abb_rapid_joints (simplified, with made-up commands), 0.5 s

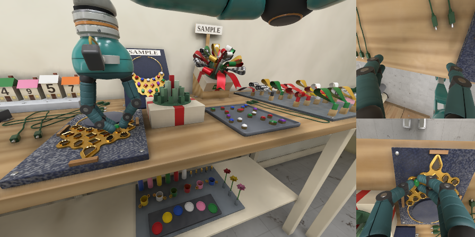R joints 101 31 -69 93 86 -93 -13, 455 30 904, 0 0 -100, -10 99 0, 5, tips 0 -11 146, 12 11 147, -12 11 147. L joints 115 77 -95 116 -85 89 -28, 445 287 944, 0 26 -97, 2 -97 -26, 126, tips 0 75 145, 12 -74 147, -12 -74 147. Torso joints 437. Base. Head -16 23. Camera 193 -25 1010, 89 -26 -38, -28 -96 0
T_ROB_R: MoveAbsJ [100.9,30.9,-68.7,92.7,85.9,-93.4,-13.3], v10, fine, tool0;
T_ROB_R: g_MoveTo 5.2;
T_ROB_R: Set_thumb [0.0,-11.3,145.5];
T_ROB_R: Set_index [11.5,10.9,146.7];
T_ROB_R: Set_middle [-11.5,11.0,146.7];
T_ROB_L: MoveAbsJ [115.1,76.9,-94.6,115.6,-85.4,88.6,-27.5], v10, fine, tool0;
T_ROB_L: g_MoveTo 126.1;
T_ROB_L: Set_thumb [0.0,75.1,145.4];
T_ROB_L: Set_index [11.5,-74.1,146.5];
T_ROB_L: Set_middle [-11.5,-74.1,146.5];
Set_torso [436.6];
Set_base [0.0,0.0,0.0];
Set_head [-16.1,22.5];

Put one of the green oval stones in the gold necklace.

T_ROB_R: MoveAbsJ [101.3,28.2,-69.0,90.0,85.3,-93.2,-11.7], v40, fine, tool0;
T_ROB_R: g_MoveTo 0.0;
T_ROB_R: Set_thumb [0.0,-8.3,144.3];
T_ROB_R: Set_index [11.5,9.2,146.6];
T_ROB_R: Set_middle [-11.5,9.3,146.5];
Set_base [0.0,-0.2,0.0];
